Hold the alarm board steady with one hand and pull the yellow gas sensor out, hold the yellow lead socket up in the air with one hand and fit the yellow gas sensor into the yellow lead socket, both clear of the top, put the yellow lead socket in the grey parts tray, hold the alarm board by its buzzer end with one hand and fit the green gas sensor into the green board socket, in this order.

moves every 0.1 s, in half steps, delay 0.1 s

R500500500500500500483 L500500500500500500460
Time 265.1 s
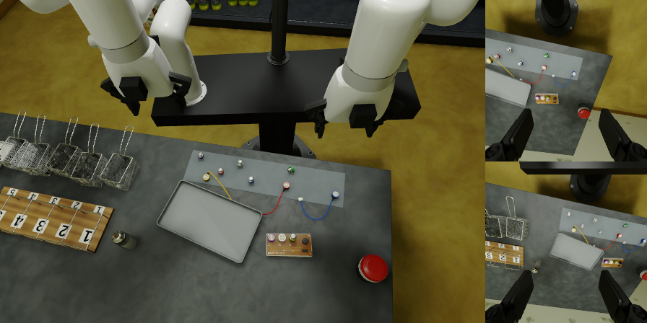C561 R447617344500600500600500497089e389577429 L541626331500600500600500498089e597561422

R506506495500504497500 L496508495498502501460
R513518487499510493500 L491522486496504501460
R524536475501520489500 L483544473491506502460
R536550465500530482500 L473564460485508504470
R548564455504538476500 L465582448481512505500
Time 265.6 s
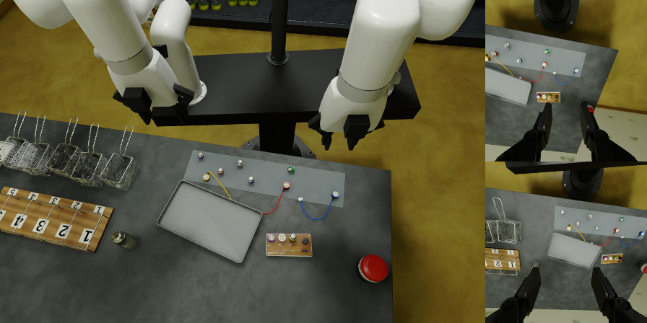C561 R451621340506600500599494487072e389577428 L539632327499600496600501494034e596561421

R553572448506544472500 L460594442478514505500
R558576445507546471500 L456598438475514505500
R556576446507546471500e506500464 L458598439475514505500
R557578443510546468500 L455600439475514505500
R555578444513546469500 L456600438475514505500
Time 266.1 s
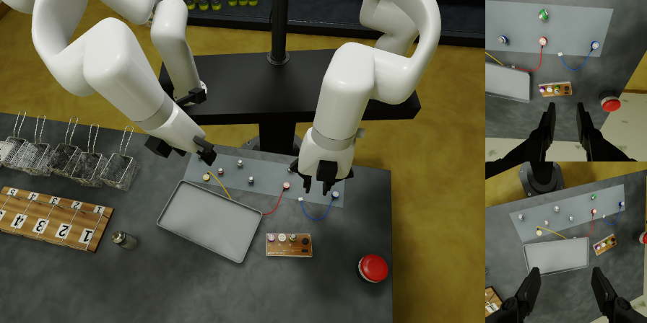C561 R465640327529596500583475450072e393575420 L529656311494597478598502482031e589564410

R558576445513546469500 L458594439475514505500
R558576445516544469500 L464588444477514503500
R557576443519542469500 L469568456480510504500
R558576445521542469500 L476552468484508503500
R558576445523542468500 L486526480
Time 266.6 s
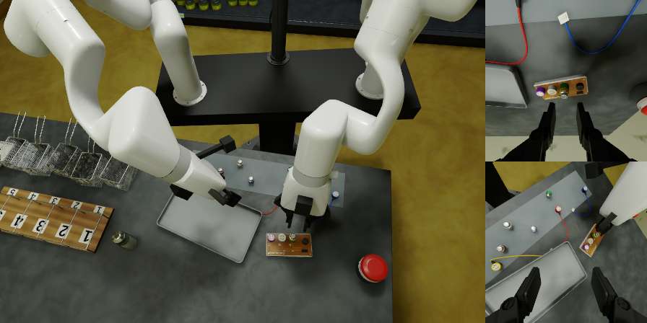C561 R480660312553585500549469419072e396579403 L520678298489592463596500472031e579572395

R558576445524538470500 L494510492
R558576445527538470500 L499500496
R559574446527536470500
R555574447528534471500 L500502500
R550570451530528473500
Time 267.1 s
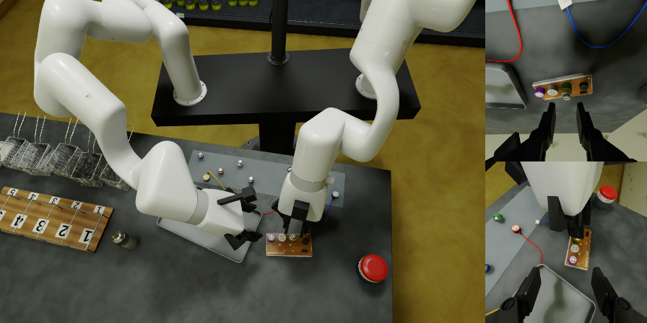C561 R494679298573568498513484402072e396596382 L518680296487591460596500471031e577574392

R542554460523522478500
R530542470519516485500
R519522482510510490500
R508510494
hold
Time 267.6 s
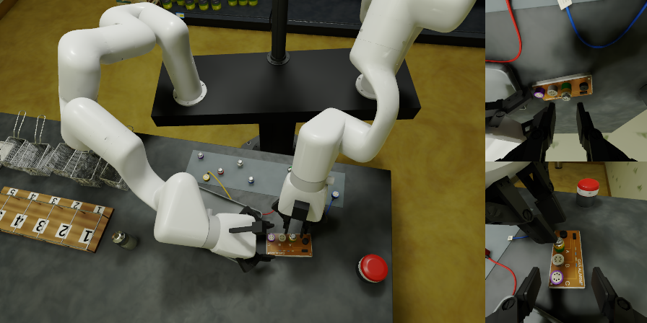C561 R503690291582557498497500400072e398613370 L518680296488591460596500471031e577574392

R500500500500502500500
R500500500
hold
hold
R502502499 L500502500
R510508500 L499512496
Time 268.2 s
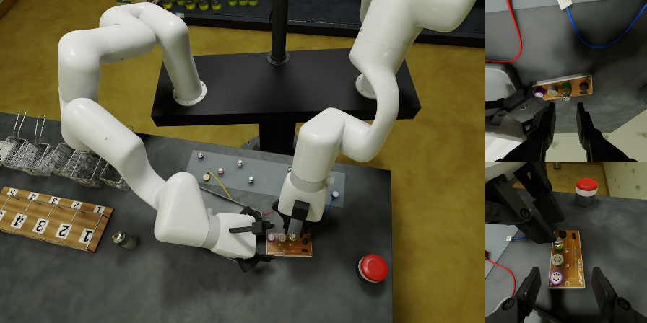C561 R502690290582557497496500400072e398614370 L518680296487591460596500471031e577574392

R521514501 L498522488
R527518501 L499528486
R524516498 L497526487
R522516498 L497524490
R520512499 L496522493
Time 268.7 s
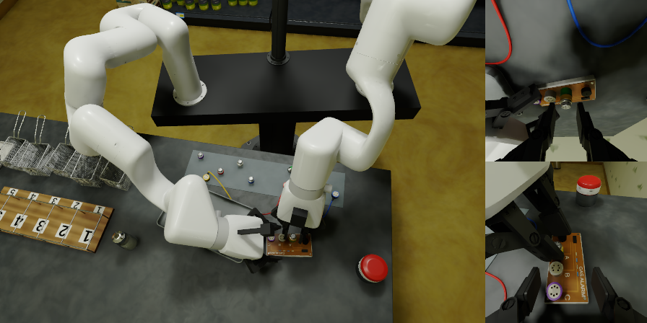C561 R507693290582557497496500400072e401616368 L518686294488591460596500471031e575577389

R513508500 L498512494
R502502499498500501500
hold
hold
hold
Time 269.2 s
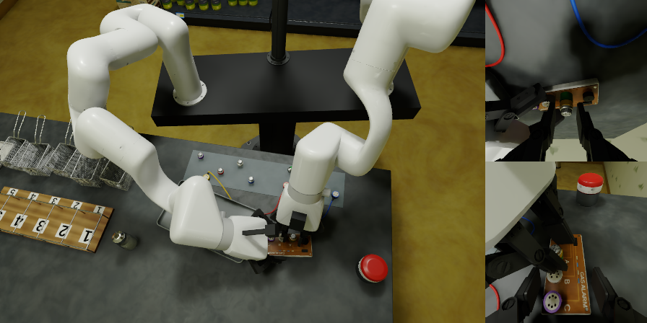C561 R510695290582558497497500400072e403617367 L517688293488591460596500471031e573579387

R500500500500500500460 L500500500498500501469
R500500500500500500460
R500500500500500500460
R500500500500500500460
R500500500500500500490
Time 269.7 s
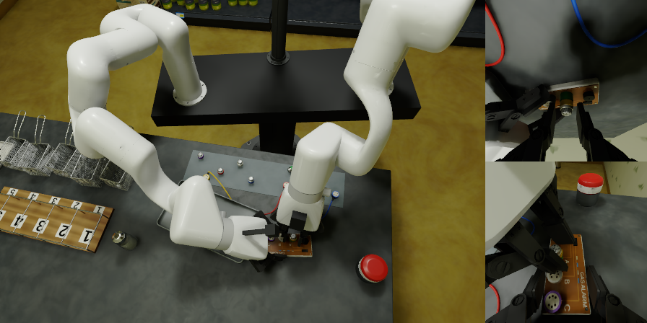C561 R510695290582558497497500400059e403617367 L517688293487590459596501471031e573579387

R500500500500500500490
R500500500500500500490
hold
R501504502
R500510503501500502500 L500498500
R498514504 L499496498
R498518507 L497494497
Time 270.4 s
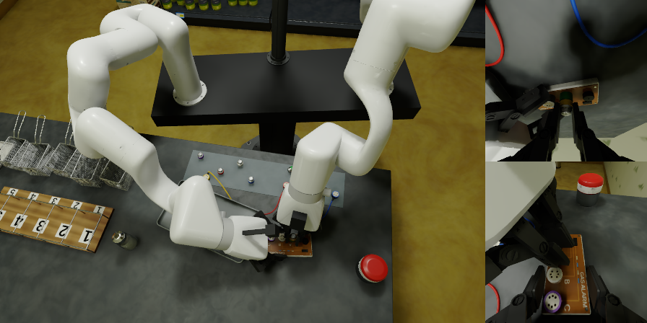C561 R510695290582558497497500400059e403617367 L517688293487590459596500471017e573579387

R498520507503500503500 L497490497
R498522507 L496486495498500501500
L495482494496500501500
L494476492
L495470494497500503500
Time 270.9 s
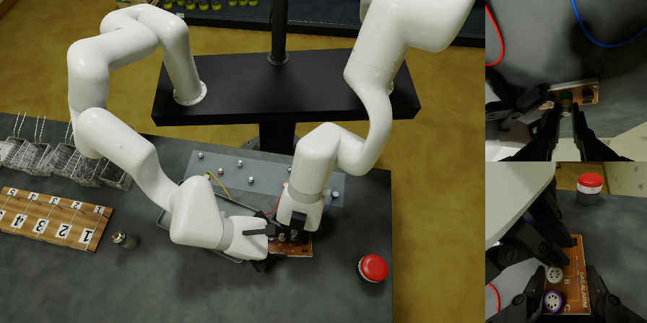C561 R510695290582558497496500400059e403617367 L517688293488590459596500471017e573579387

R498520507 L495464494
R501516507 L501478502
R499510506501500502500 L508496509503500497500
R501506504 L505490503502500499500
R501502502500500500500 L503490503
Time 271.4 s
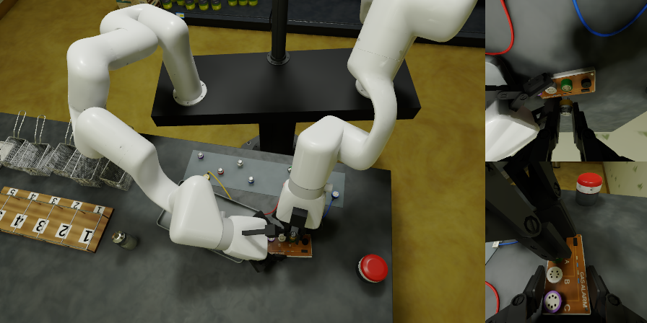C561 R509695290582558497496500400059e403617367 L517681292487590458596500471017e575576389

R503500500 L503498503502500499500
L501498502502500499500
hold
hold
hold
R499500498500500500513
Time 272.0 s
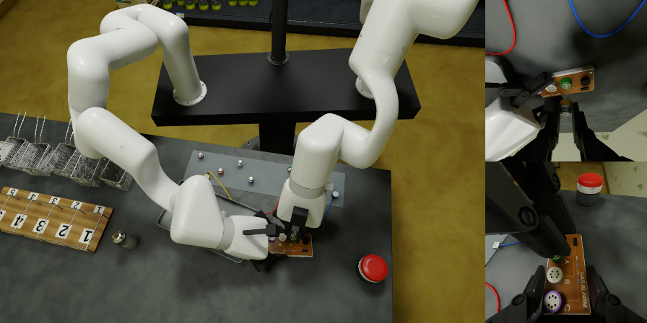C561 R510695290582558497496500400059e403617367 L517681293488591460596500471017e576576390

hold
hold
hold
R494492502
R481478502
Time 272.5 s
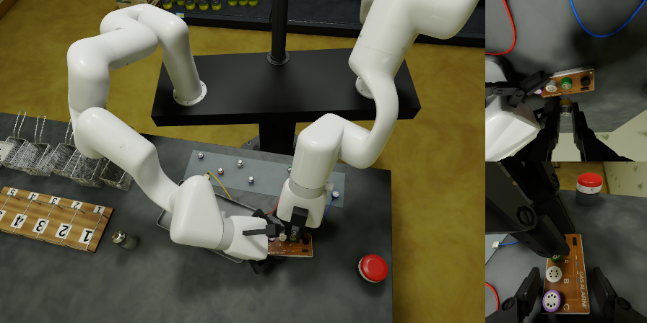C561 R510695290582558497496500400072e403617367 L517681293488591460596500471017e576576390

R464466509501500504500e485458523
R449466526506502513500
R443474550508504525500 L493500495
R431486567511508535500 L479504484498500501500
R424494581512510542500 L459510469e468528480
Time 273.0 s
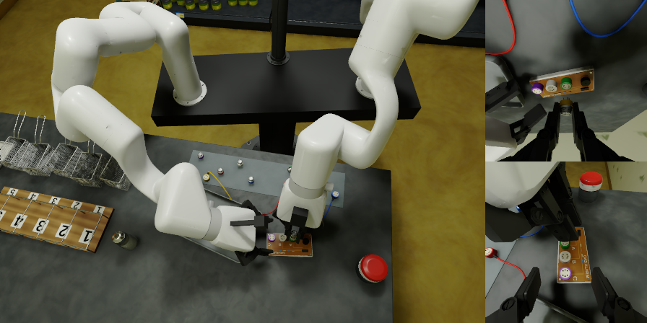C561 R500688295576565497494502400072e400604374 L517681292488591459596500471017e576576389

R418496586513512547500 L438516450496498501500e453546468
R419498587513512547500 L426520439494498502500e450560461
R418496586513512547500 L427526436494498502500
R422496588511512548500 L441532450494498502500
R421494586508514548500e603424599 L461534468
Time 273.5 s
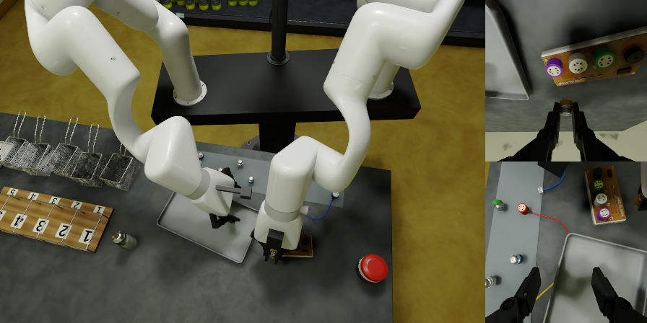C561 R479686317545589498482507402072e411575395 L502685280487589457596501472017e566589381

R422494588508514548500e620438605 L482534484
R426494579507514543500 L496530493
R436494571505512537500 L499522498
R454496554503508529500
R473496530502504519500
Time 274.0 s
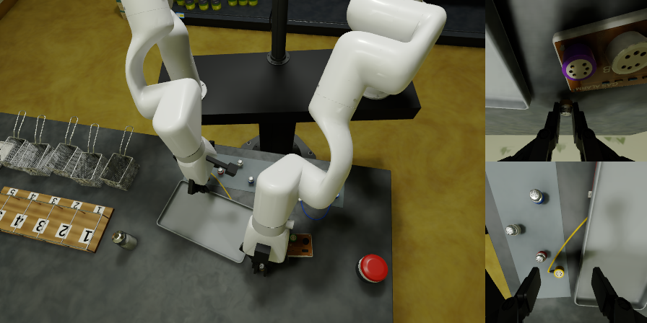C561 R460685337508600500467502406072e442562421 L496693275486588455596501472017e561597377

R489498512
R498500504501500502500
hold
hold
R502498499500500500460
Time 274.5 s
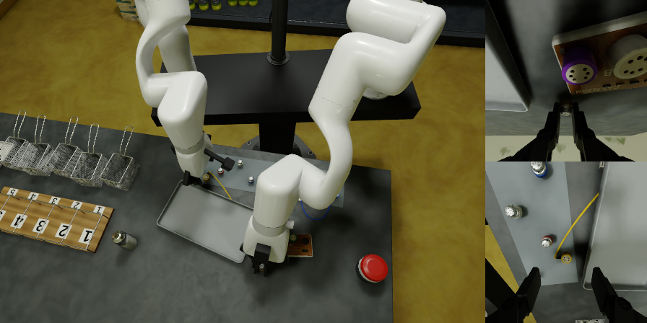C561 R456685341500600500465500406072e450562426 L497693275486588455596501472017e561597377

hold
hold
hold
hold
hold
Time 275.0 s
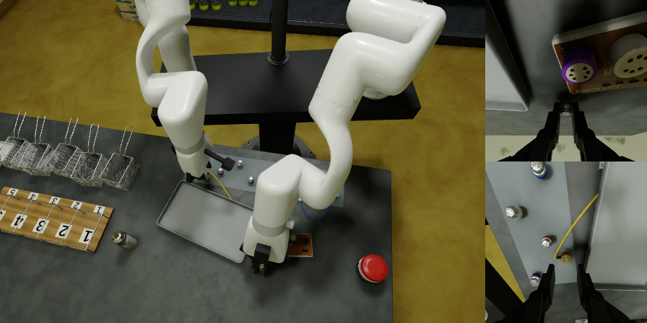C561 R457685341500600500465500406032e450562426 L497693275486588455596501472017e561597377

R500504500
R500514500
R498526501
R498532501501500502500
R502530499500500500500
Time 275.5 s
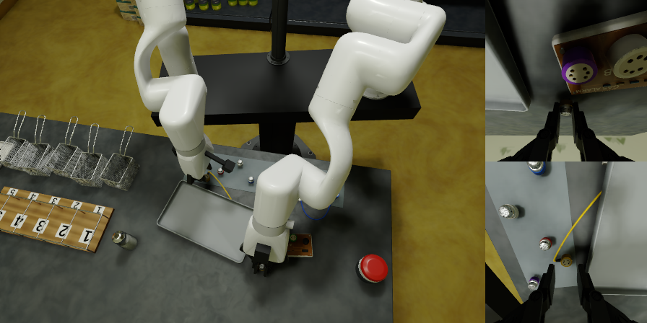C561 R456688342500600501465501406032e446562423 L497693275486588455596501472017e561597377

R503524497e417504459
R503520500e438508468
R503514500
hold
hold
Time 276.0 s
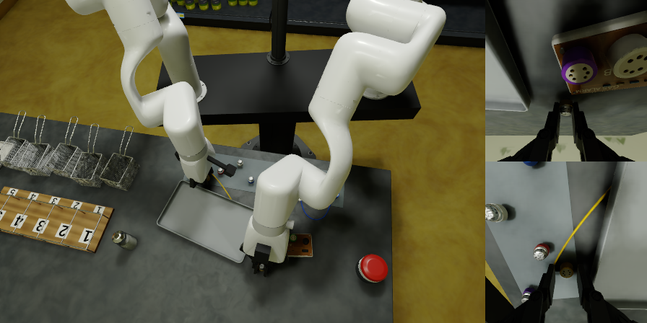C561 R457693341500600501465501406032e429563414 L496693275486588455596501472017e561597377

hold
hold
R500500500500498500468 L500500500500500500514
hold
hold
hold
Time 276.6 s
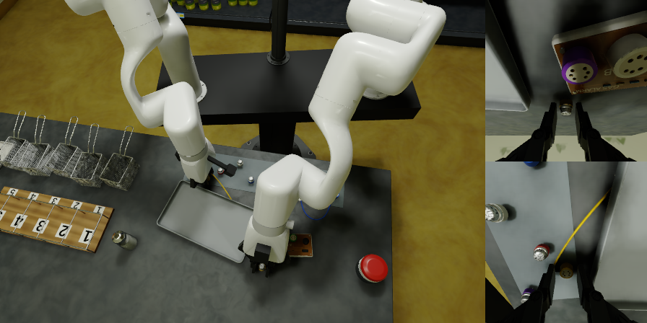C561 R457693341500600501466501406032e429563413 L496693275486588455596501472031e561597377

hold
hold
hold
hold
hold
Re486502499
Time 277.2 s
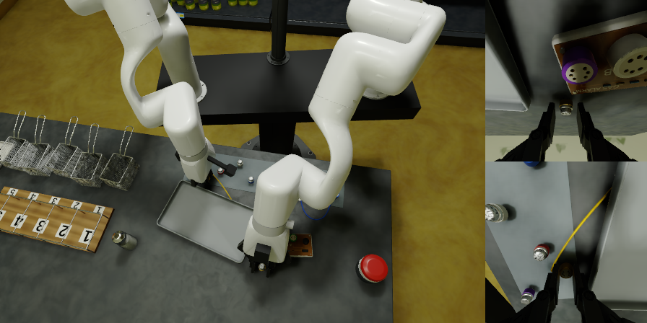C561 R457693341500600501466501406019e429563413 L497693275486588455596501472032e561597377

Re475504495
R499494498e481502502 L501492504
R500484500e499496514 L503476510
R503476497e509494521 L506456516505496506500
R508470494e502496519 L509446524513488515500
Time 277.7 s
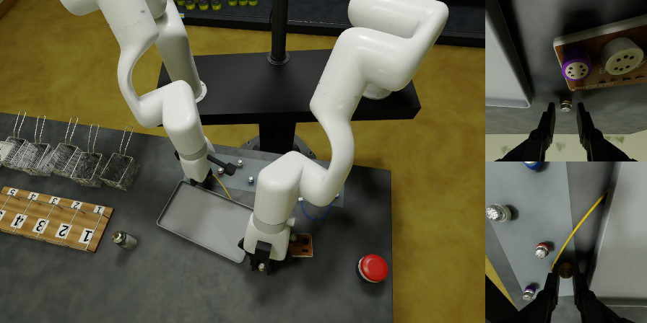C561 R457691341500600500466500406019e426563414 L497690277486588455596501473032e562596378

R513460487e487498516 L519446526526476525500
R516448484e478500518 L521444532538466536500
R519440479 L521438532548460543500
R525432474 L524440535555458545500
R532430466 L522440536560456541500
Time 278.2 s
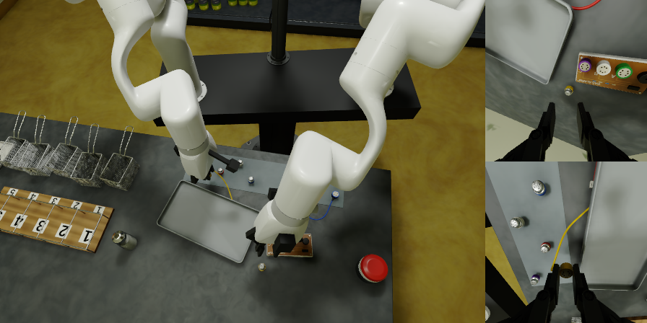C561 R461679337500600500466500406019e423563419 L501675284469592476595532504032e574585379

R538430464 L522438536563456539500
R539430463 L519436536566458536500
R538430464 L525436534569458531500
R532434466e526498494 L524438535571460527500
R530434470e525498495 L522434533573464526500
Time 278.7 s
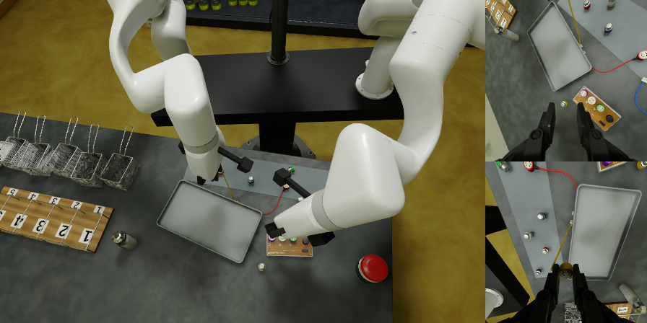C561 R470661328500600500466501406019e426562418 L507660294445583509570540559032e587580379

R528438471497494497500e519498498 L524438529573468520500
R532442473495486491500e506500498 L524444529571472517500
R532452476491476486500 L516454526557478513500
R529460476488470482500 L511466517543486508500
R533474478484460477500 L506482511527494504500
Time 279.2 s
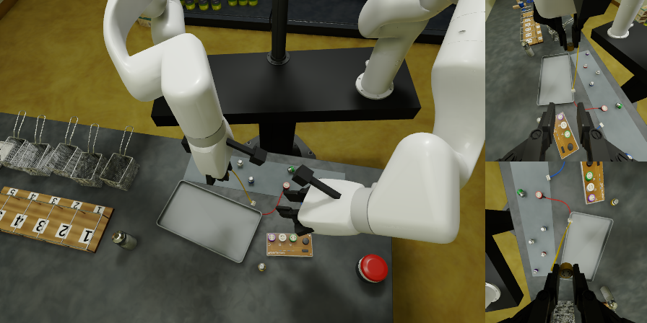C561 R478646321508600496478498403019e428562417 L513646301428561532546507589032e595581377

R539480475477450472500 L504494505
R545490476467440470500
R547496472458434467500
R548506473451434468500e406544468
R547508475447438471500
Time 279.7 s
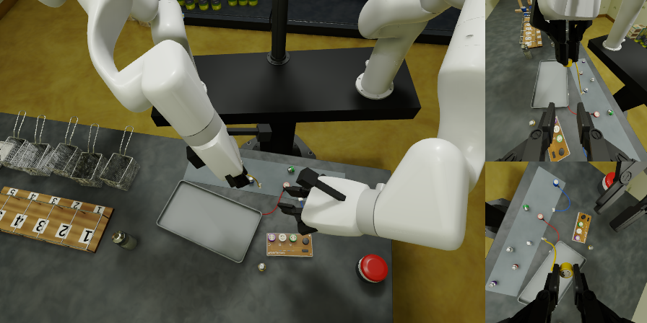C561 R489643314537591482524472407019e412567413 L513644302427558536544500590032e596582376

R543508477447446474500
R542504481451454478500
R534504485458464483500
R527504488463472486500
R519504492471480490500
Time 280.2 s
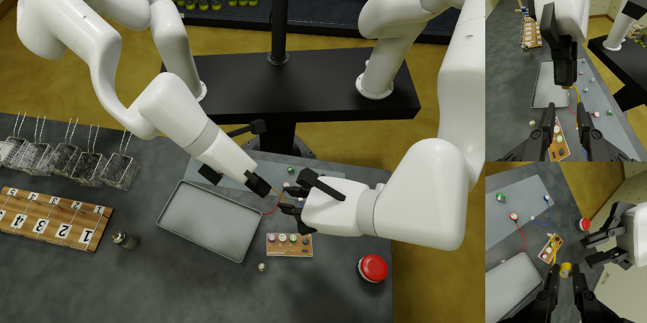C561 R499644309563571469548433443019e395579403 L513644302427558536545500590032e596582376

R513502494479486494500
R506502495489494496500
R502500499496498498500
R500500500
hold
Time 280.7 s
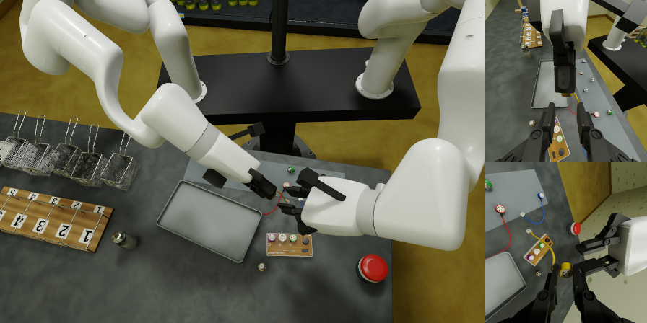C561 R501644308569564466549424457019e392584399 L513644302427558536545500590032e596582376

hold
hold
hold
hold
hold
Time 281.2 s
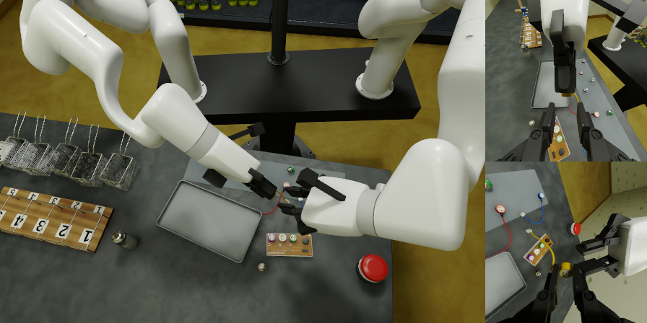C561 R501644308569564466549425456019e392584399 L513644302427558536545500590032e596582376

hold
hold
hold
hold
hold
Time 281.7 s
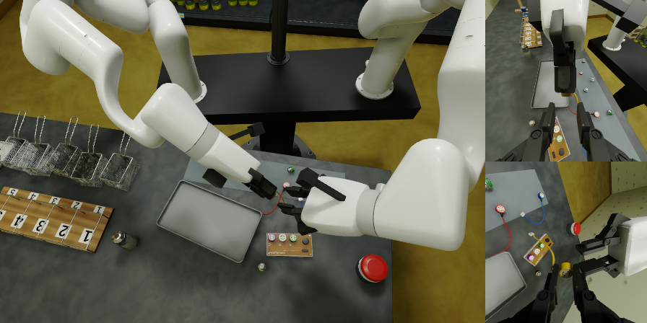C561 R501644308569564466549425456019e392584399 L513644302427558536545500590032e596582376

hold
hold
hold
L494506505503494497500
L485512510506490495500
L476516515506492495500
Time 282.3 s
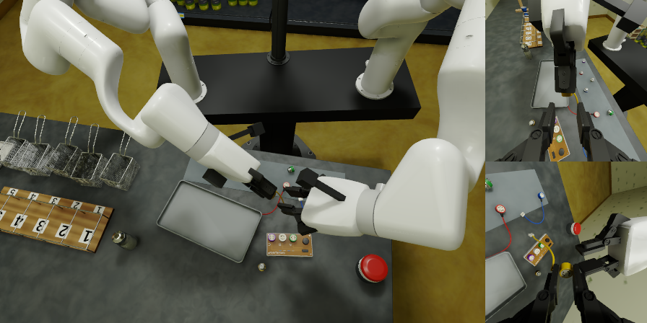C561 R501644308569564466549425456019e392584399 L513645302427558536543499590032e596581376

L476518512505494496500
L480518511503496497500
L482514510
L489508506
hold
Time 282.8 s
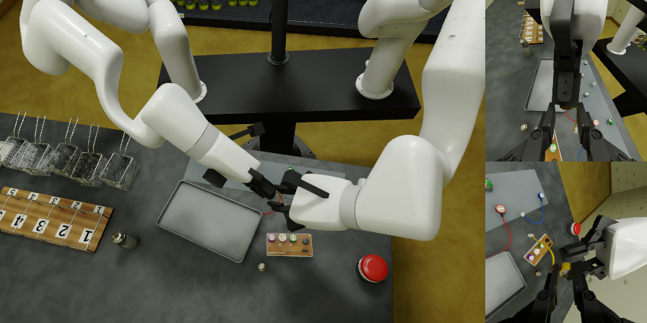C561 R501644308569564466549425456019e392584399 L507649305427558535539494592032e594581377

hold
hold
hold
L500500500500500500468
hold
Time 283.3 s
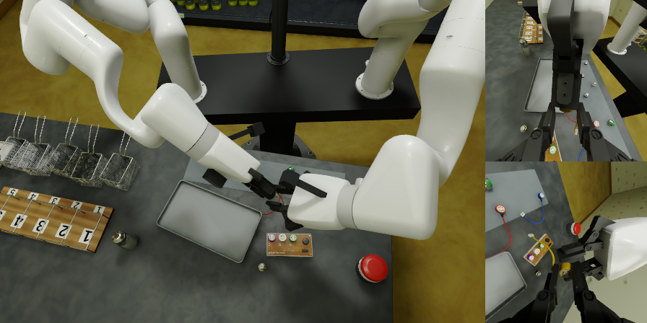C561 R501644308569564466549425456019e392584399 L507649305427559535539494592031e593581377

hold
hold
hold
hold
hold
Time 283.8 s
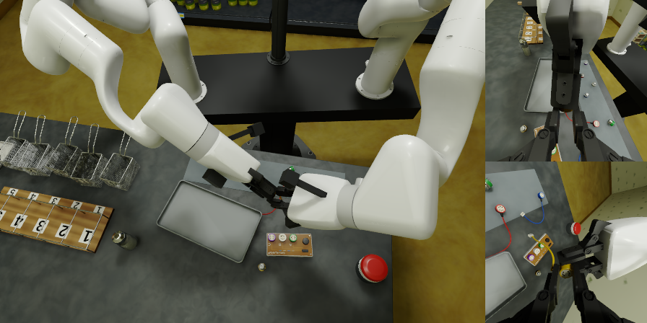C561 R501644308569564466549425456019e392584399 L507649305427559535539494592018e593581377

hold
hold
hold
R500500500500500500513
hold
hold
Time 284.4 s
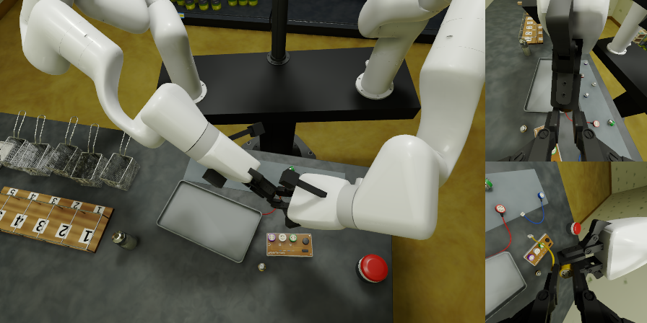C561 R501644308569564466549425456022e392584399 L507649305427559535539494592018e593581377

hold
R494494502
R481482508
R472490500498494510500 L500500500
R469516479496484527500
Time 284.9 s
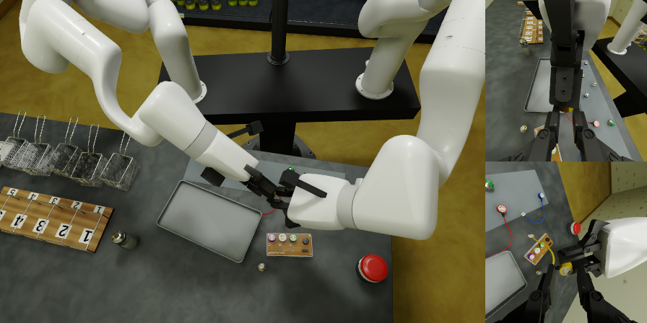C561 R499643309569564466549425456032e390584401 L507649305427559535539494592018e593581377

R476542455495474541500
R477560441495470548500 L500500500
R483570436496466552500
R485572435498464551500
R485572432501460551500
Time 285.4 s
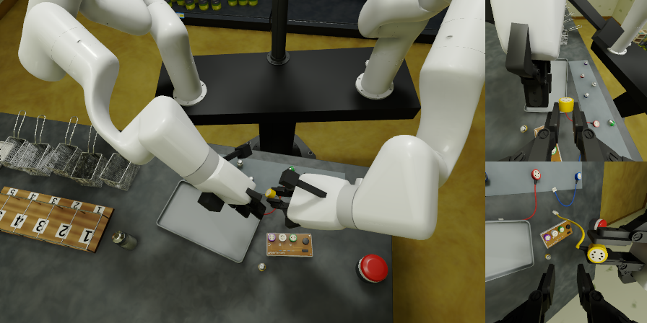C561 R493654298550583476579445474032e398585391 L507649305427559535539494592018e593581377

R482574432505460550500
R487572433507458546500
R487572433508458545500
R497574443510460541500
R521568462511466535500
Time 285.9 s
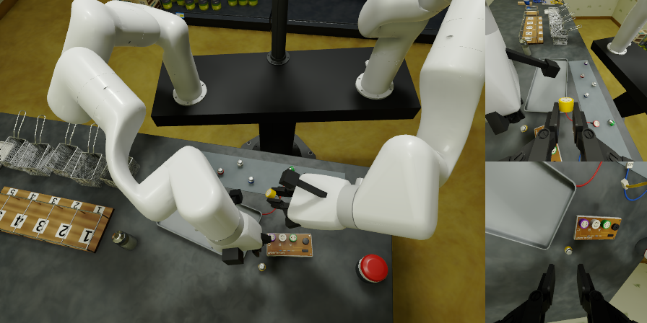C561 R489673280517598493598483507032e417597370 L507649305427559534539494592018e594581377

R537556482508476525500
R545538502
R531518506
R518508506
R505504503 L500500500
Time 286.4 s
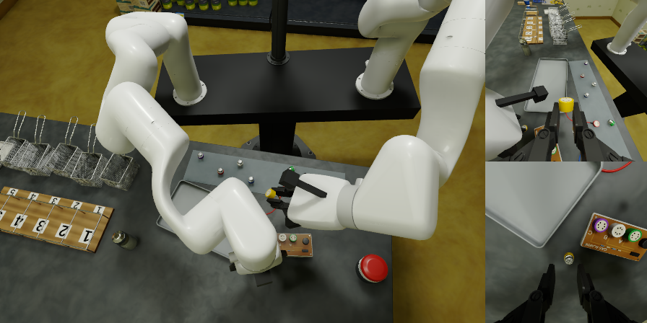C561 R496684276500600500597500524032e434608362 L507649305427559535539494592018e593581377

hold
hold
R500512500
R500526500
R498536501501498502500
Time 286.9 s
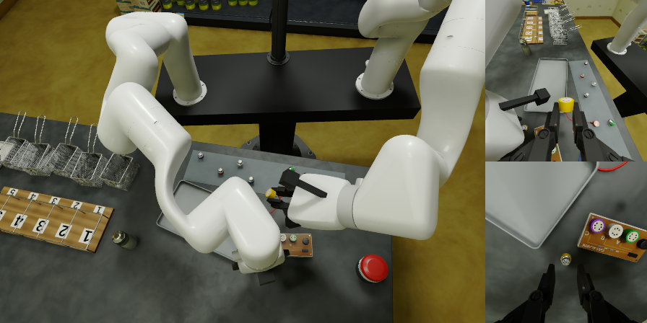C561 R497685276500600500597500524032e434608362 L507649305427559535539494592018e593581377

R500530500
R503524500
R500522500
R500516500
hold
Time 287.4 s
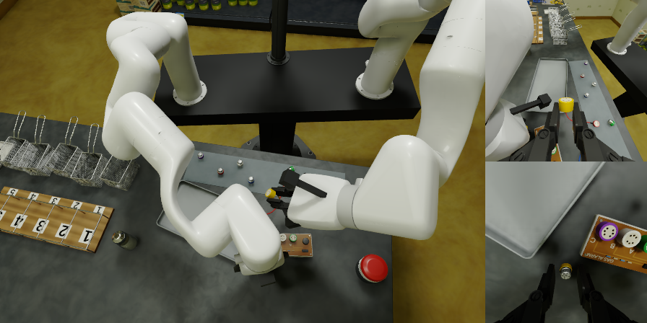C561 R497693276500600500597500524032e435612360 L507649305427559535539494592018e593581377

hold
hold
R498500501500500500468
hold
hold
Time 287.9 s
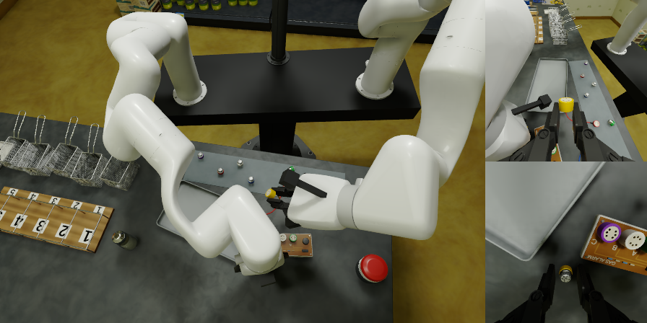C561 R497694276500600500597500524028e435612360 L507649305427559535539494592018e593581377

hold
R500496500e505492503
R500482500
R501464502499502498500
R496448511496504493500
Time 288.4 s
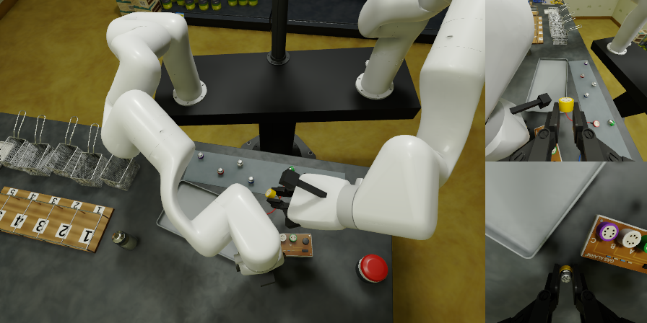C561 R497691276500600500597500525017e435611361 L507649305427559535539494592018e593581377

R489436525494508484500
R482426538492512475500
R481422552492516468500 L500500500
R479418559492516462500e395434574
R476416562493516459500
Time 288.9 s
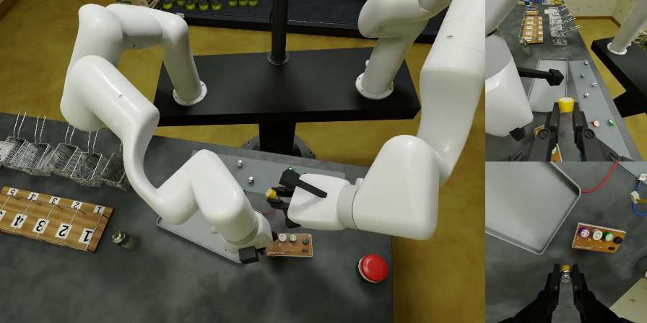C561 R493673285518598492597483515017e419597370 L507649305427559534539494592018e593581377

R474414563494518458500
R477416563496516457500
R478416562496516457500
R476414562496514457500
R476412562498514457500
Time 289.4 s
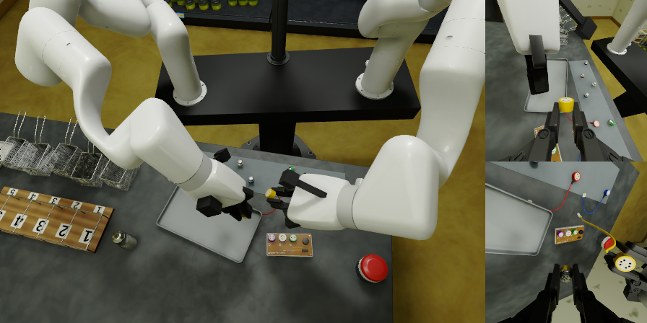C561 R487651301549585481587450503017e394587392 L507649305427559535539494592018e593581377

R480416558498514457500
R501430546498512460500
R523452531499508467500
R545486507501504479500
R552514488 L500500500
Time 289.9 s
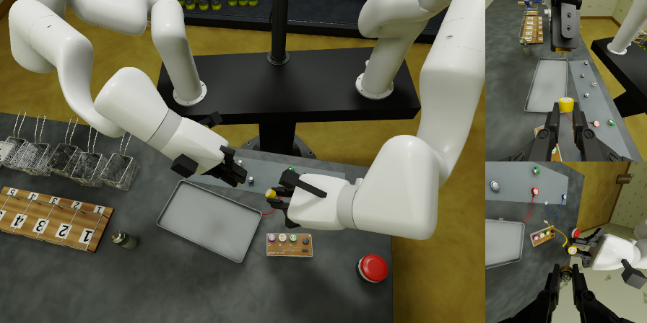C561 R487634312571565473566425496017e378594409 L507649305427559535539494592018e593581377

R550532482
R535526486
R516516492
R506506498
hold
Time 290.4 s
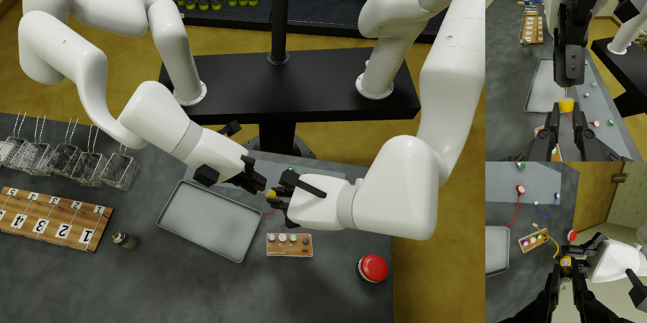C561 R496640309573563473565424495017e382593401 L507649305427559535539494592018e593581377

hold
hold
R500500500
hold
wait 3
R503502500497504500500
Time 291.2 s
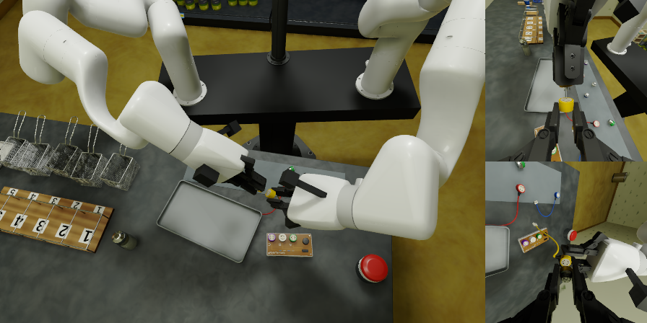C561 R496640309573563473565424495017e382593401 L507649305427559535539494592018e593581377

R504502499493508501500
R506504501491510502500
R503504500493510501500
R503506500492510499500
R503504500492510499500
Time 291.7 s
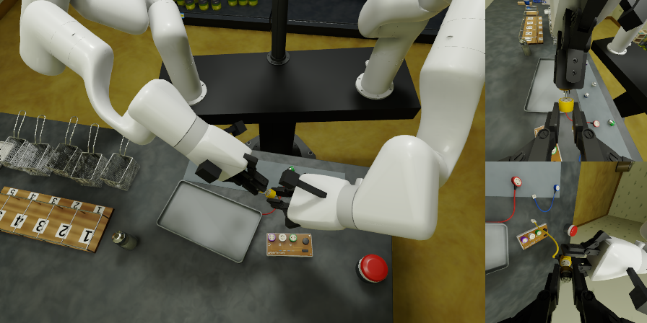C561 R497641309570562465565424495017e386588403 L507649305427559535539494592018e593581377

R506502501492510499500
R503504500493508501500
R503504500494506499500
R504504499
R504504499500500500500
